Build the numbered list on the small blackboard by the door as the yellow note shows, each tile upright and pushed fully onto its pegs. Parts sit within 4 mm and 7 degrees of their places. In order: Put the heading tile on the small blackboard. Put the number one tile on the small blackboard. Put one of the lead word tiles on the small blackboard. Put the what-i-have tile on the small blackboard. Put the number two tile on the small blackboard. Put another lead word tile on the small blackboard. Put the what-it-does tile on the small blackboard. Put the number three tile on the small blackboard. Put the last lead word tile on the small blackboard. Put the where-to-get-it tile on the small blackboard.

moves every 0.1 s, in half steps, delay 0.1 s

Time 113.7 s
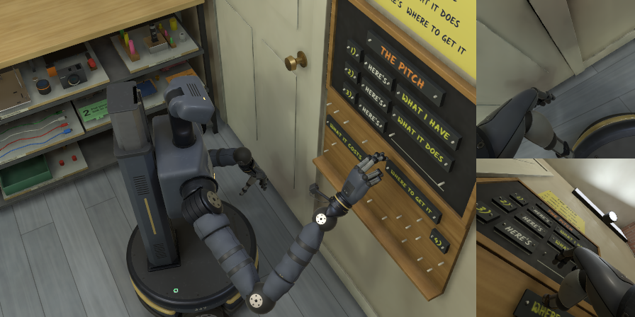C547 R587816528589499546499400499061t515509625i524585626m506585626r490540566l479539560e495891469 L489968638471594481421466449096t515512623i521394624m504394625r487393622l472396602e410936659

R549546434
R551536457
R550524481
R543510500
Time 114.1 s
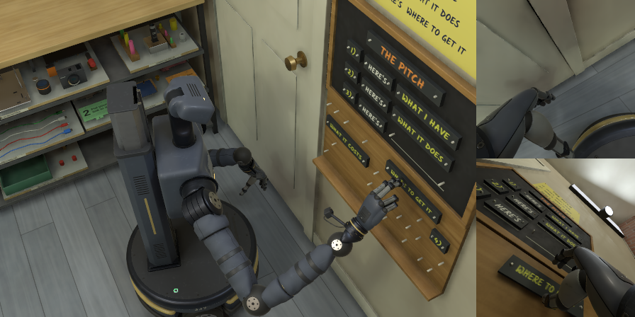C547 R597826515589499546499400499061t515509625i524585626m506585626r490540566l479539560e494896471 L489968638471594482421466449096t515512623i521394624m504394625r487393622l472396602e410936659

R533502510
R522500512
R517500509
R509498504
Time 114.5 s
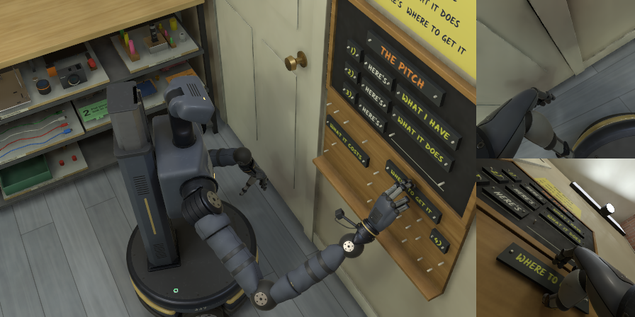C547 R604828516589499546499400499061t515509625i524585626m506585626r490540566l479539560e499896475 L489968638471594482421466449096t515512623i521394624m504394625r487393622l472396602e410936659

hold
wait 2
Rt500508500i499492500m500491500
Rt500512500i499488500m500488500
Ri500489500m500488500
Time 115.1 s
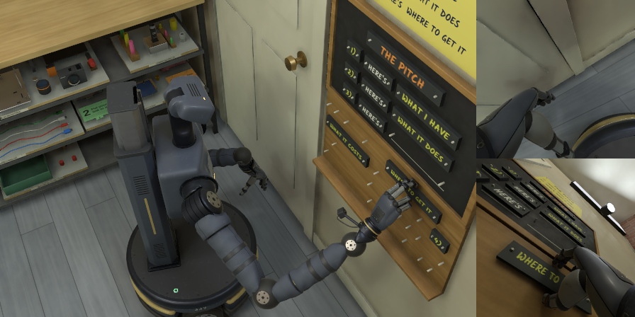C547 R606827516589499546499400499059t515510625i524584626m506583626r490540566l479539560e500895476 L489968638471594482421466449096t515512623i521394624m504394625r487393622l472396602e410936659

Rt500510500i500489500m500494500
Rt500498500i500497500m500500499
Rt501512497i499493498m500493497r500500499l500501499
Rt503527492i498487496m499486495r500500497l501500497
Rt504538487i498481495m499481494
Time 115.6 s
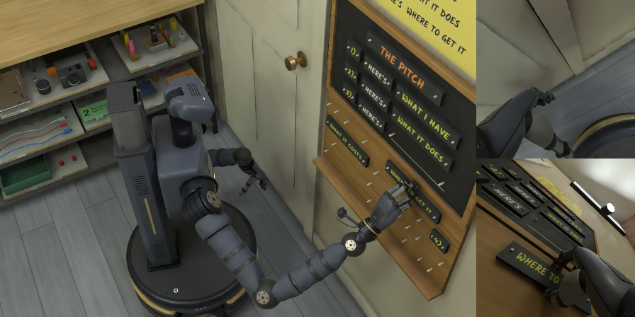C547 R606827516589499546499400499041t515518625i524573626m506574625r490540566l479539560e500895476 L489968638471594481421466449096t515512623i521394624m504394625r487393622l472396602e410936659

Rt504536488r500500497l501501497
Rt504536488i498480495m500480494r500500497l501501497
Rm500480493
Rr500500497l500500498
